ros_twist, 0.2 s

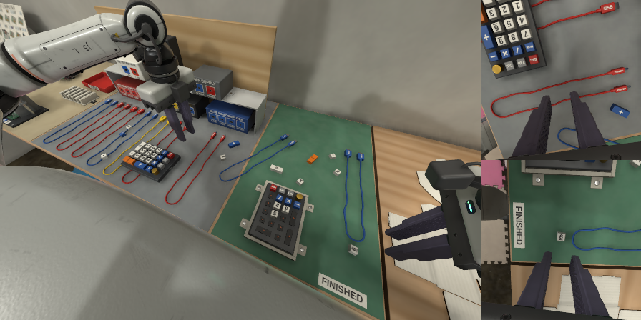R 320 -209 122, 0 0 -100, 100 -9 0, 28. L 398 336 126, 0 0 -100, 100 -9 0, 29. Base. Head 25 52. Camera 138 32 459, 56 26 -79, 42 -91 0

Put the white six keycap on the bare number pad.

right_twist: {linear: {x: 0.000, y: 0.000, z: -0.025}, angular: {x: 0.00, y: 0.00, z: 0.00}}
right_gripper: {position: 0.024}
left_twist: {linear: {x: 0.000, y: 0.000, z: 0.000}, angular: {x: 0.00, y: 0.00, z: 0.00}}
left_gripper: {position: 0.029}
cmd_vel: {linear: {x: 0.000, y: 0.000}, angular: {z: 0.00}}
head: {pan: 0.00, tilt: 0.00}
